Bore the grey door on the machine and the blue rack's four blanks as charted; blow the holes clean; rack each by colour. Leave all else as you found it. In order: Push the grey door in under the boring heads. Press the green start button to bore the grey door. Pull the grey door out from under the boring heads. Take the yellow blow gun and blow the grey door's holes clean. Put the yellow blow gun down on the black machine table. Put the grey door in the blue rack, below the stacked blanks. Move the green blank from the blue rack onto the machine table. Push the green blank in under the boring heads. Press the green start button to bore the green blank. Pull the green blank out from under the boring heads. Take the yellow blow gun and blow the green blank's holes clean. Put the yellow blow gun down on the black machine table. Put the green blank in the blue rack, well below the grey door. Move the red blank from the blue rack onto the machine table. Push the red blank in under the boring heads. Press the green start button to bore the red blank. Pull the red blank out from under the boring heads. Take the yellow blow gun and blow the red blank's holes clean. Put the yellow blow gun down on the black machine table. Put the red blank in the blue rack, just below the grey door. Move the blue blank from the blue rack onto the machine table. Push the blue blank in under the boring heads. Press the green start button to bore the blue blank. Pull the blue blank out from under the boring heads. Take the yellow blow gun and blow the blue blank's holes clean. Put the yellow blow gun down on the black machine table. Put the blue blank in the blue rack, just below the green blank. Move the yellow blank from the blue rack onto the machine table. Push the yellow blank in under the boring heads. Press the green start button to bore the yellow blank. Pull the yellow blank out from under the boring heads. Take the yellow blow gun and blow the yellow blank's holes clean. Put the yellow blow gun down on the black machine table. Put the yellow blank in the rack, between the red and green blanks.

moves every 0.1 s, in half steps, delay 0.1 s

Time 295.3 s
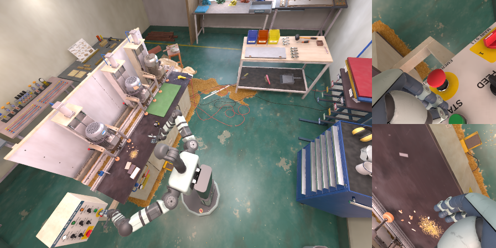C556 R354828426402500519500600499081t513490603i517589604m503589605r490590602e442749438 L269824257401491512509400499000t512465604i518458606m503459605r490458602e368755237

L460496518
L465496517
L474496512
L480492510
L482490510t502489496i499507497m500500501
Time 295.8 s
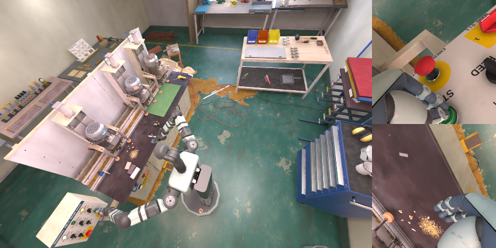C556 R354828426402500519500600499081t513490603i517589604m503589605r490590602e442749438 L259824261401492512508400499000t512466604i518458606m504462603r490458602e363759245

Lt504473486i498516492m501504498
Lt507461474i497524486m501509496
Lt507461472i497524485m501509495
Lt507463474i497523486m500508496
L492494507t505476487i498509495m500497501r499490503
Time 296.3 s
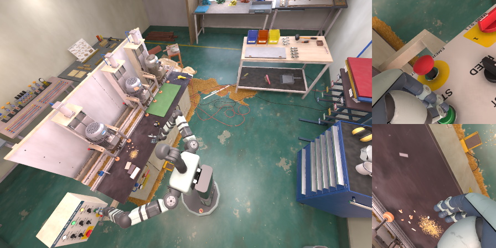C556 R354827426402500519500600500081t513490603i517589604m503589605r490590602e441749438 L259824261401492512508400499000t512462603i518460605m504462602r490458602e362760246

L503494503t501513504i501480505m499472507r498470504
L522496496498500501500t501544501i500455502m498457505r499459501
L542498487t500549501i497453500m499451503r501468498
R508498500501498498500 L555496481498504499500t500538497i498468496m501462498
R516498497503494495500 L566498482495508497500i498486496m501485497r501490497e530474460
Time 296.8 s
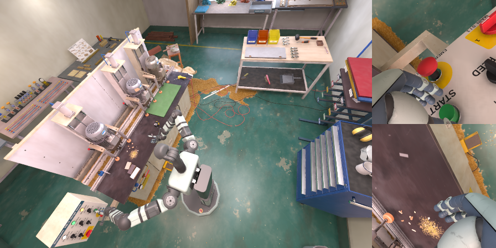C556 R353828427402500520500600499081t513490603i517589604m503589605r490590602e442749438 L262824260401492512508400500057t513494607i520425608m502424608r488420605e365757242

R526502496505486490500 L572502495488518493500m501497499e526474469
R535506498509478483500 L570508510480530489500e523474479
R542510500512472478500 L568514524475540485500
R544514501513468475500 L566516530470546484500
R546514501515466473500 L566516532470548482500
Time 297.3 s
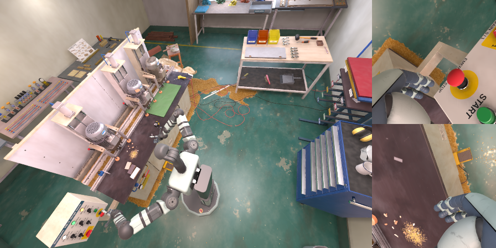C556 R360830425401512504512599507081t513490603i517589604m503589605r490590602e447746439 L281826261406503534502401513081t513511603i518411604m504410605r489410602e373749233

R548512498514464471500 L569516534470550482500
R547512496515466473500 L568516532468548483500
R547512496515466473500 L566514532468548483500
R547512496515466473500 L565514535470548482500
R545514497513466473500 L565516535470548482500
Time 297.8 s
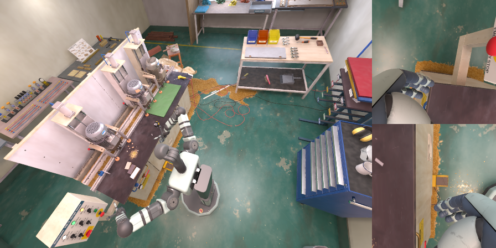C556 R373834424411539476532591528081t513490603i517589604m503589605r490590602e451739436 L300832271432532566499409542081t513511603i518411604m504410605r489410602e375739237

R545514497513466473500 L563516535468548483500
R545512497514466471500 L563514537468548483500
R544512495514466471500 L563514537470548482500
R544512493515466473500 L565516537470548482500
R544514493515466473500 L563516537468548483500
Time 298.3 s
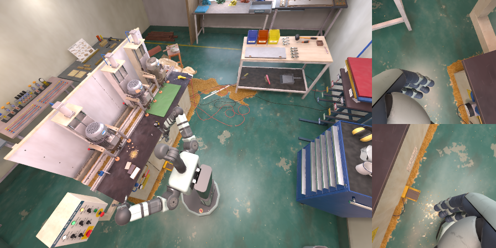C556 R386839422436564457541576551081t513490603i517589604m503589605r490590602e447732431 L318838281474562574510426566081t513511603i518411604m504410605r489410602e373730252

R546514493515466473500 L564516539468548483500
R542514494513468473500 L562516540470546482500
R538512495511470476500 L557516537472542483500
R530510495509476483500 L543512527480530489500
R521506494507484488500 L530506518488520493500
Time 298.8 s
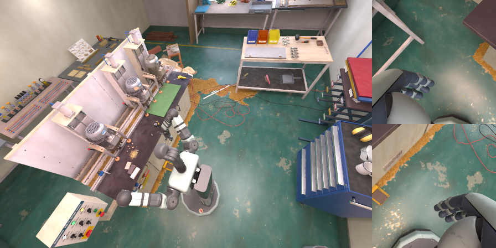C556 R398843421469582451539558572081t513490603i517589604m503589605r490590602e437728423 L336843291514582555531443576081t513511603i518411604m504410605r489410602e372727275

R511500495 L517502507493510496500
R503498497 L506500500498504499500
R502498499500500500500
hold
hold
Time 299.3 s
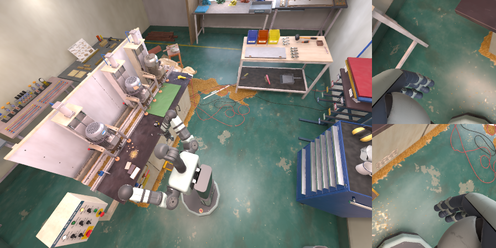C556 R401844420477585452537553576081t513490603i517589604m503589605r490590602e435727421 L341844293522585548537447577081t513511603i518411604m504410605r489410602e372727281

hold
R499500498 L499500498
hold
R499500498
hold
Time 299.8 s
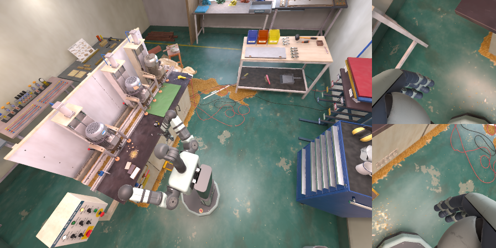C556 R401845420477585452537553576081t513490603i517589604m503589605r490590602e434727421 L340845293522585548537447577081t513511603i518411604m504410605r489410602e372727281

hold
hold
hold
B501497500
B501493500
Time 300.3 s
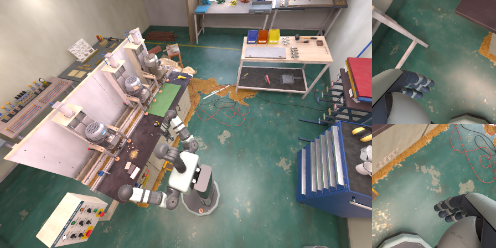C556 R400845420477585452537553576081t513490603i517589604m503589605r490590602e434727421 L340845293522585548537447577081t513511603i518411604m504410605r489410602e372727281

B502488500
B503484500
B504480501
B504476501
B505472501
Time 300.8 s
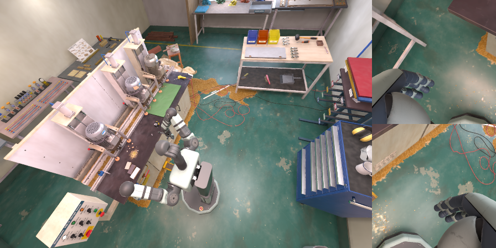C556 R401845425477585452537553576081t513490603i517589604m503589605r490590602e435728427 L341845298522585548537447576081t513511603i518411604m504410605r489410602e373727288

B506469501
B507466501
B507462500
B507457500
B507454500
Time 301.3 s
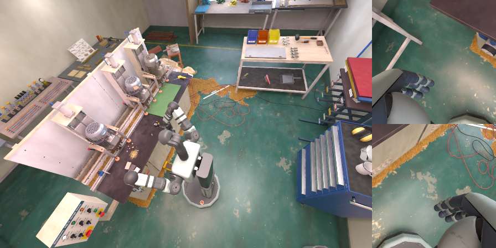C556 R404845442477585452536553577081t513490603i517589604m503589605r490590602e438728445 L344845315522585548536447577081t513511603i518411604m504410605r489410602e376727305

B508451502
B509450502
B510447502
B511444501
B511441501
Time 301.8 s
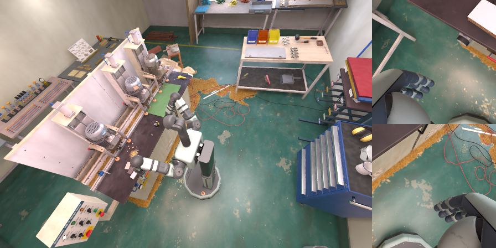C556 R408845471478585452536553577081t513490603i517589604m503589605r490590602e443728472 L349845343522585548536447577081t513511603i518411604m504410605r489410602e382728332

L507494504 B512439501
B512437501
B512437501
B512435502
B513433502
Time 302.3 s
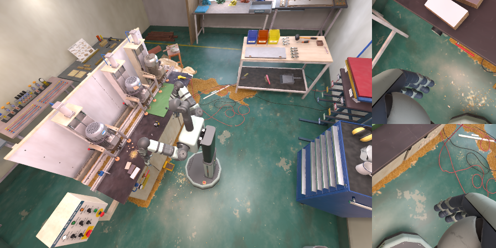C556 R414845502478585451536553577081t513490603i517589604m503589605r490590602e448728506 L356844374522585548536447577081t513511603i518411604m504410605r489410602e388727365

B513432501
B513431501
B512431502
B512432502
B513432501
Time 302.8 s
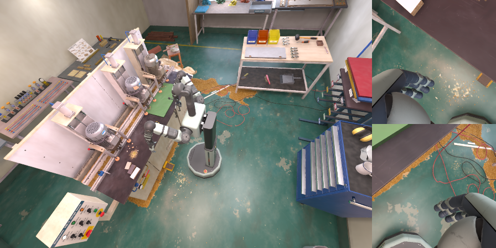C556 R421845542478585451535553577081t513490603i517589604m503589605r490590602e454727543 L363844414521585548535447577081t513511603i518411604m504410605r489410602e395727402

B513431501
B513432502
B512433502
B512433501
B512436501
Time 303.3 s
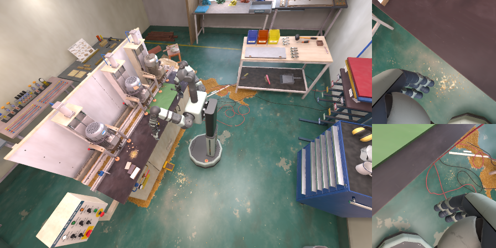C556 R426845579479585451535553577081t513490603i517589604m503589605r490590602e460728581 L369845451521585548535447577081t513511603i518411604m504410605r489410602e401727439

B512437501
B511439502
B511441502
B511443501
R502498499 B510446501
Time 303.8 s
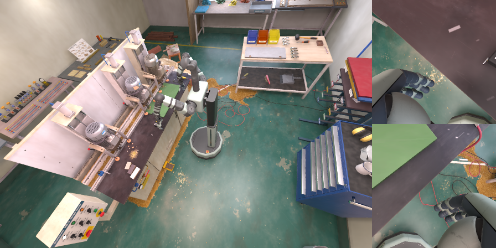C556 R431845613479585451534553577081t513490603i517589604m503589605r490590602e465727615 L375844484521585548534447578081t513511603i518411604m504410605r489410602e407727473

B509448501
B509451501
B508455501
B508458501
B507461501
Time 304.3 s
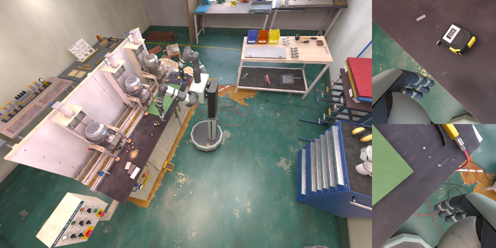C556 R435845642479584451534554577081t513490603i517589604m503589605r490590602e469727643 L379844512521585548534447578081t513511603i518411604m504410605r489410602e411727501

B507465501
B506468501
B505471500
B504476500
B504480500
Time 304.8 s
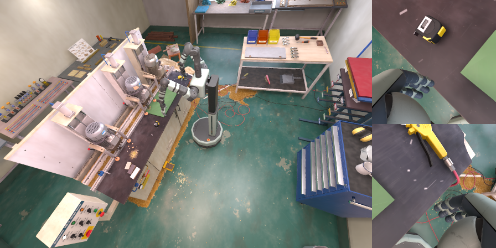C556 R437845659479585451534553578081t513490603i517589604m503589605r490590602e471727662 L382844529520585549534447578081t513511603i518411604m504410605r489410602e414727520

B503484501
B502488501
B501492500
hold
hold
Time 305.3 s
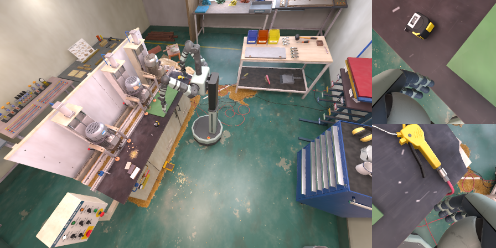C556 R439845668479585451534553578081t513490603i517589604m503589605r490590602e473727670 L383844539520585549534447578081t513511603i518411604m504410605r489410602e416727528

hold
hold
hold
hold
hold
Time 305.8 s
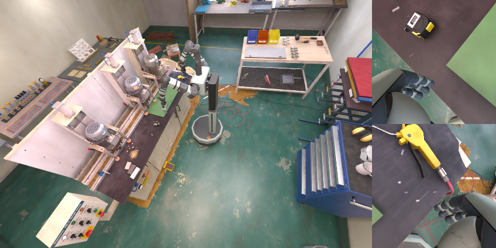C556 R439845668479585451534553578081t513490603i517589604m503589605r490590602e473727670 L383845539520585549534447578081t513511603i518411604m504410605r489410602e416727528

B501505502
B504515505
B506524508
B506525508
B504515505
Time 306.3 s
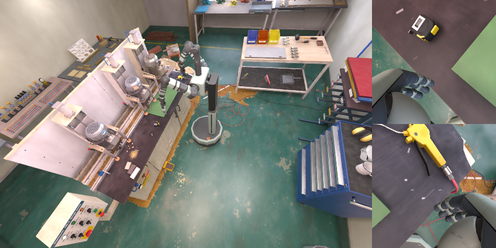C556 R436845665479584450533554578081t513490603i517589604m503589605r490590602e468727664 L382844535520585548533448578081t513511603i518411604m504410605r489410602e413727522

hold
hold
hold
hold
hold
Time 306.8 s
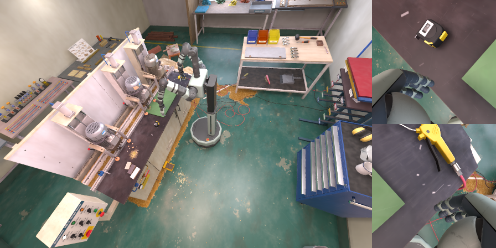C556 R432845659480584450532554578081t513490603i517589604m503589605r490590602e465728661 L379844529519585549532448579081t513511603i518411604m504410605r489410602e411727518

hold
hold
hold
hold
hold
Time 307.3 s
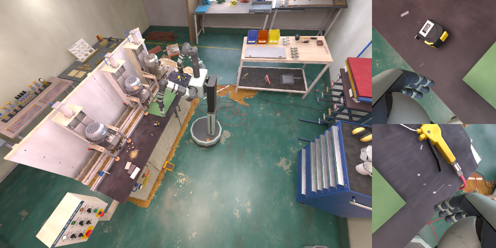C556 R431845658480585451532553579081t513490603i517589604m503589605r490590602e465727661 L378845527519585549532447579081t513511603i518411604m504410605r489410602e411727517

R491508505 L491508505
R473518508 L475520507
R454532514 L456534513
R439546520 L440546522
R430554525500498500500 L431554529500498500500
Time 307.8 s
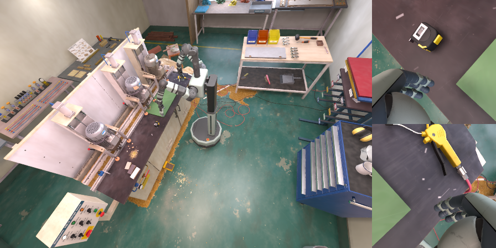C556 R426849661480585451532553578081t513490603i517589604m503589605r490590602e460732661 L374848530519585549532447579081t513511603i518411604m504410605r489410602e408732519

R431554527 L433554528
R442552522 L446552522
R458548513 L463548517
R477540499 L484540515
R488532489501500502500 L498532515
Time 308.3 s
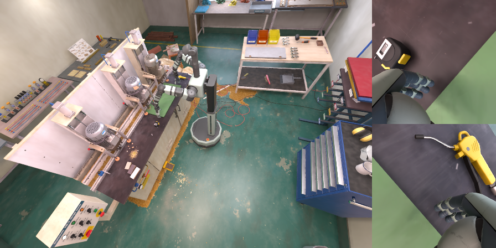C556 R410862667481585450532553578081t513490603i517589604m503589605r490590602e448749660 L358862537520585549531447579081t513511603i518411604m504410605r489410602e399751525

R492518481 L508518519
R493508475 L511508524
R491502471 L514504527
R493500471 L516504526
R495500470i500498501r500499500 L520504525i499502501
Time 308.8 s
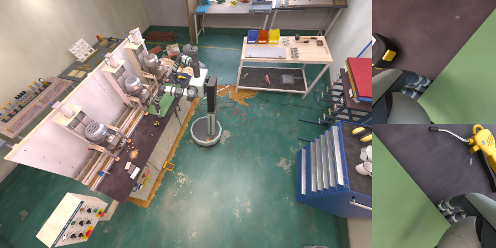C556 R406868663480585451531553579081t513490603i517591603m503592604r490591602e444753657 L358868542518586548532449580081t513511603i518409603m504408604r489409602e399755528

R503500468i500495502m500495502 L526504524i499505502m499505502r500504501
R517500466i500492503m500492503r500494502 L538504514i499508503m499508503r500506502
R531500464i500489504m499489504r499492503 L550502506i499511504m498511504r500509503
R546500459i499487505m498487504r499490503 L563502500i499513505m498513504r500510503
R556500456i499486505m498485504r499489503 L572504495i498514505m497515504r500512503
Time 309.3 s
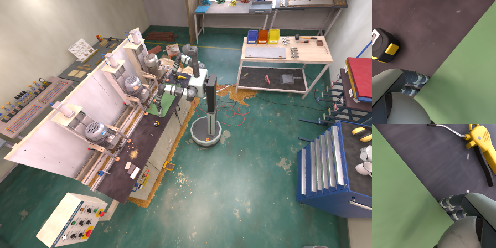C556 R408868660481586453532550580081t513489603i519597601m505598603r490596600e444751656 L361867542517587546532451581081t513511603i519403601m505402603r490403600e400752529

R559500453i498485505m498484503r499488503 L576504496i498516506m497517504r499513504
R559500453i498484505m498482503r499488503 L576504496i498517505m498518503r499513504
R555500452i499483505m499482503r500487504 L575502498i499517505m498518503r499513504
R553500453i499482505m499481503r500487504 L573502499509502495500i499518505m499519503r500513503
R554500450i499481505m499480503r501486504 L573502501i499518505m499519503r500513503
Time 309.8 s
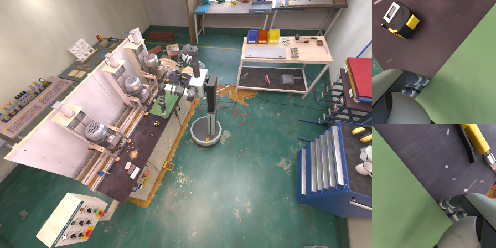C556 R426868654481587454532550581081t513489603i518594602m503596604r489594600e448747659 L378867535517587546532451581081t513511603i517406602m503405604r489407601e401747526

R554500450490502503500i499481505m499480503 L573502501i500519505m500520503r501514503e501496496
R552500449m500479502r501486503 L574500503i500519505m500520502
R546500453m500479502 L570500504i500519505m500521502r501514503
R533500457m500478502r501486503 L555500511i500518505m500522502
R520498461m500478502r501486503 L541500517m500522502r501514504
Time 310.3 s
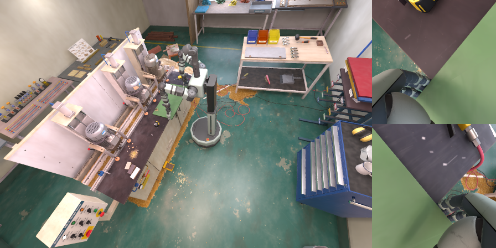C556 R441868648482587454532550581081t513490603i518592603m503593604r489592601e450746661 L393868529518587545533451581081t513511603i517407603m503406605r489408601e402744524

Rm500477502 L527500521m500523502r501515504
R495500470m500476502r501485503
Lm500524501
Rm500475501 Lm500524501
Rr501485504 Lm500524501r500515503
Rm500474501 Lm500525501
hold
Rm500474501r501485503 Lr501515503
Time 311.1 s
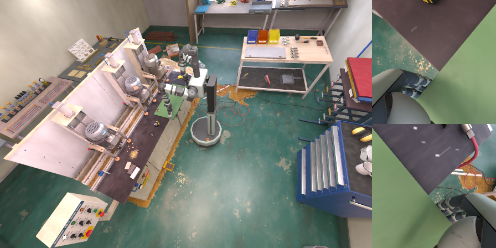C556 R445868647482587454532549581081t513490603i518591603m503592605r489591602e451747662 L396868527518587545533451581081t513511603i518409603m503408605r489409602e402744523

Li500517504m500526501
Rm500473500r502484503
Lr501516502
Lm501527500
Rm501473500
Rr501485502 L514500531511500495500
Rm501473500 Lm500527500
Rm500472501 Lr500514503
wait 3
